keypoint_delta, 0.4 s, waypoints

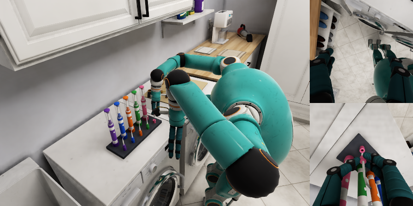R -55 672 915, -15 99 -6, 21 -3 -98, 4, tips 0 -10 145, 12 12 146, -12 11 146. L 48 495 497, 0 100 -1, 26 1 97, 126, tips 0 75 145, 12 -74 147, -12 -74 147. Base. Camera 772, -4 55 83, 100 7 0

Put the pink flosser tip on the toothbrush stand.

R497515499499500495497500504t500505498i500495498m500496498 L500500500 B500500500
